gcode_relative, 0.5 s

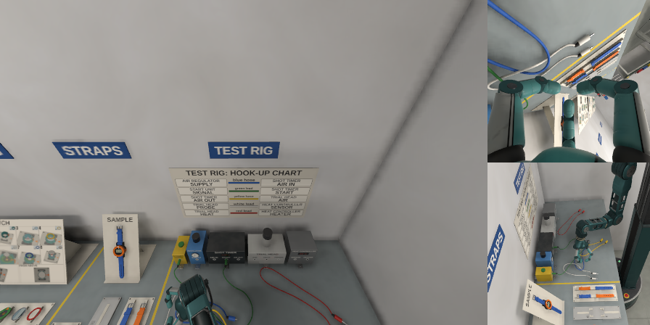R 315 260 891, -9 69 -72, -39 64 67, 29, tips 0 -23 137, 19 11 136, -20 11 137. Base. Head 0 33. Camera 119 0 1668, 84 0 -55, 0 -100 0

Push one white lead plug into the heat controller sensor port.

G91 G1 X-20.7 Y27.1 Z-8.7 A-2.7 B-0.2 C19.9 S28.3
